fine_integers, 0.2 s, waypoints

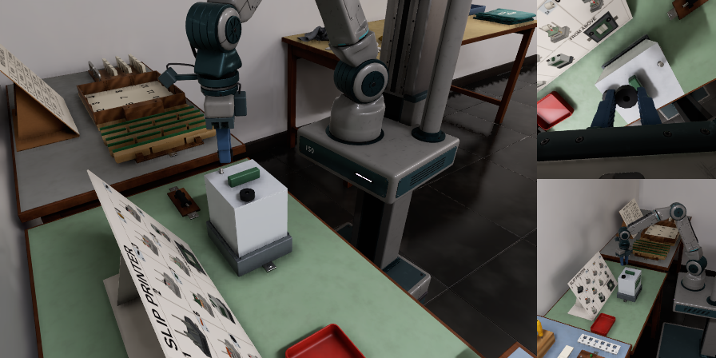R 536 72 265, 0 -1 -100, -58 -81 0, 28. Base. Camera 853 615 610, -51 -66 -55, -78 62 -2
53617,7193,26458,29869,-9563,100,2812,0,0,0

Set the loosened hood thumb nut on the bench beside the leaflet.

56603,15636,22108,29136,-11733,69,0,2,0,5
